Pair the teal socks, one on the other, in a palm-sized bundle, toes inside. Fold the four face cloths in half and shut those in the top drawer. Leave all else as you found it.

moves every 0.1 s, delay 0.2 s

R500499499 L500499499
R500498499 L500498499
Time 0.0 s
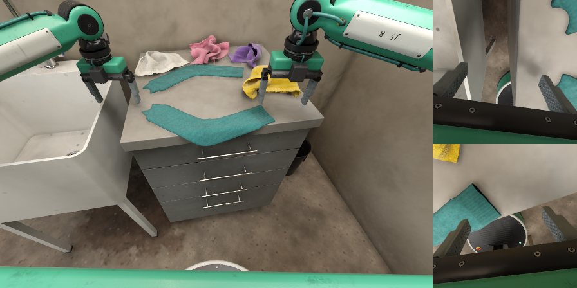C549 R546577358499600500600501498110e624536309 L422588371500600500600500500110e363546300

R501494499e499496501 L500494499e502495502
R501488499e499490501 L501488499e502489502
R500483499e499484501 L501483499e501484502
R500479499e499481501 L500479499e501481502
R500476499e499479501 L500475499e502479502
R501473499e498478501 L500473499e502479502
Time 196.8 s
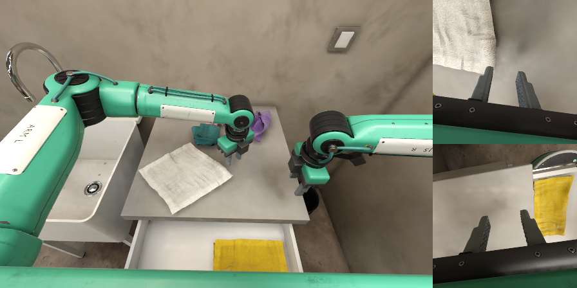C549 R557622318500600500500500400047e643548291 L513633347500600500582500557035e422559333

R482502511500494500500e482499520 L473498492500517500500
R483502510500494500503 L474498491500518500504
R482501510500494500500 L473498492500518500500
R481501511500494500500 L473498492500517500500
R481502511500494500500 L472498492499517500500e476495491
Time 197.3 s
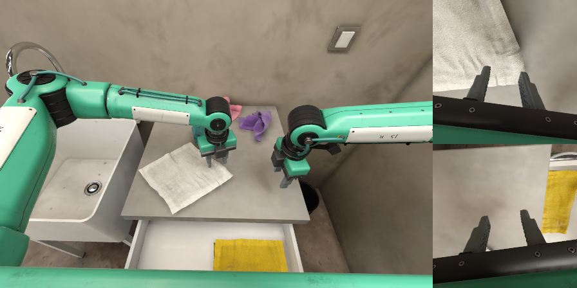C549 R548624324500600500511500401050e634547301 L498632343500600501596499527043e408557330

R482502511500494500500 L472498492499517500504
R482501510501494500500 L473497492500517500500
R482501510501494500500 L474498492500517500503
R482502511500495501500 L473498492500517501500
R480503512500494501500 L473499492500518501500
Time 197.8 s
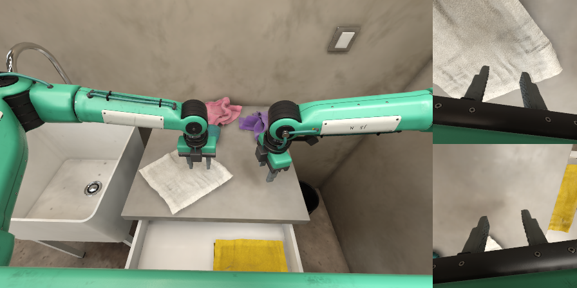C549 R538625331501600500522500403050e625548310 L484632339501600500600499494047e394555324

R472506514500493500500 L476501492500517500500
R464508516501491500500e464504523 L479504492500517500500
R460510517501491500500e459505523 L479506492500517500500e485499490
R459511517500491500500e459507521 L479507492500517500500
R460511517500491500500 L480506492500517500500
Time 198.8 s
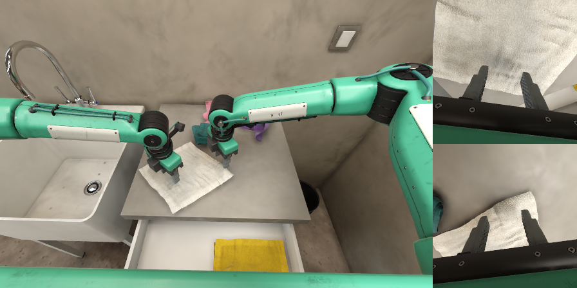C549 R505632347501600500549500413050e589553329 L461634331500600500578500437050e373555310

R477511509 L489509495500510500500
R493511503 L497512497
R502511500 L502512499500500501500
R503511499 L502511499
R502509499 L501509499
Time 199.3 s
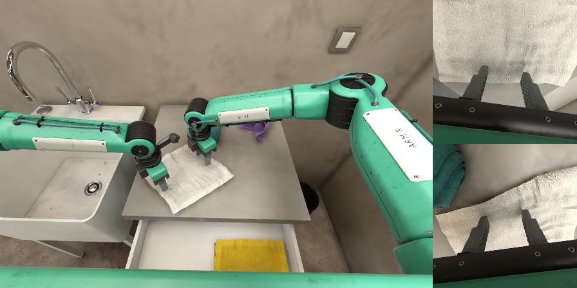C549 R488641355501600500560499420050e574559332 L453641328501600500560500420050e368557305

R500506499 L500506499
R500504499 L500505499
R501504499 L501504499
hold
L501501499
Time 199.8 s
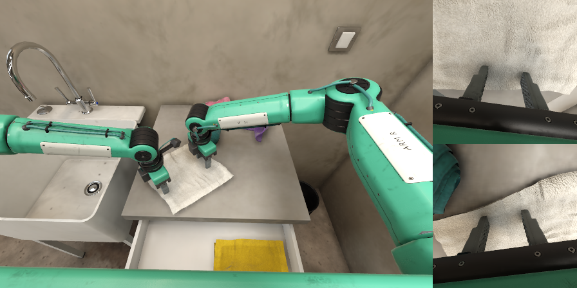C549 R488645355500600500560500420050e573562332 L452646328500600500560500420050e368559305

hold
hold
R502502499500500500494 L501501499500500500494
hold
L501501499500500500494
hold
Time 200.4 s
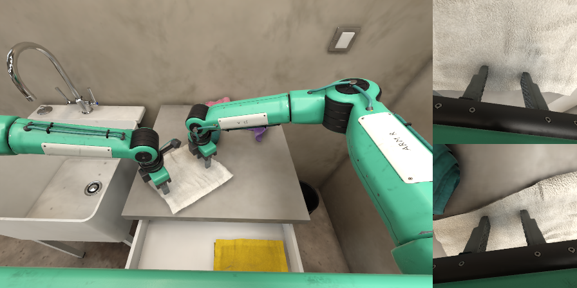C549 R488645355500600500560500420044e573562332 L452646329500600500560500420050e368560306

R502502499500500500494 L500501499500500500494
hold
R502503499500500500497
hold
hold
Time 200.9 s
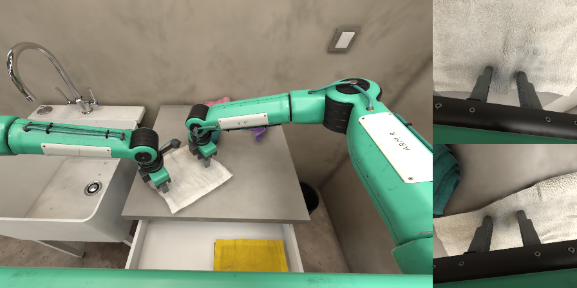C549 R488645355500600501560500420038e573562332 L452646329500600500560500420038e368560306

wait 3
R502502499499500500503
hold
R502503499500500500500
R501503499500500500497
hold
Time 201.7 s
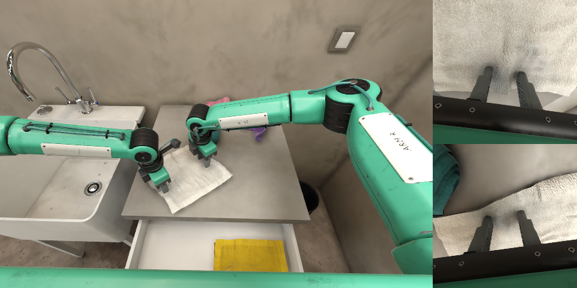C549 R488645355500600500560500420038e573563332 L452646329500600500560500420038e368560306

hold
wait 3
R502502499500500500503
hold
R501503499500500500497
hold
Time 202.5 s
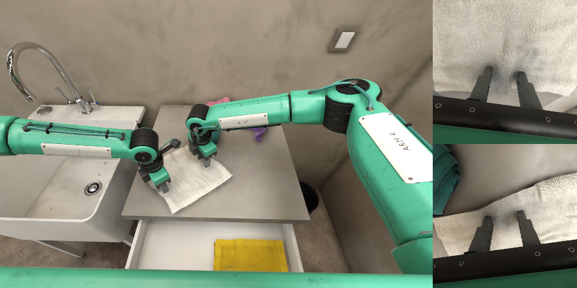C549 R488645355500600500560500420038e573563332 L452646329500600500560500420038e368560306

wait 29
R502502499500500500496 L500502499500500500493
hold
R502503500
R501503500500500500497
hold
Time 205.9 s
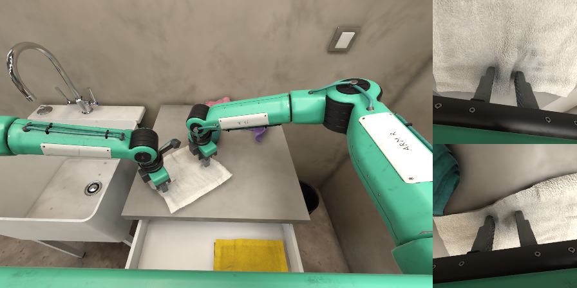C549 R488645355500600500560500420032e573562332 L452646329501600501560500420031e368560306

hold
R502503499500500500496 L500502499500500501494
hold
hold
R502503499500500500493 L500502499499500500494
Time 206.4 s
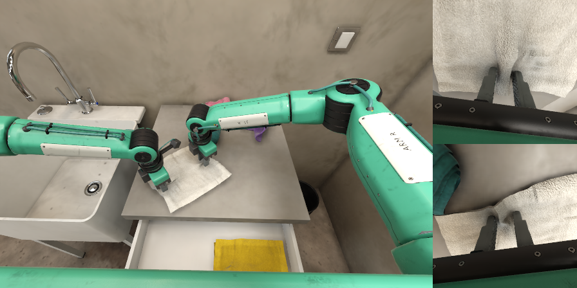C549 R488645356500600501560501420026e573563332 L452646329500600501560500420025e368560306

hold
L499502499500500500497
hold
hold
R502503500499500499494 L500502499500499501496
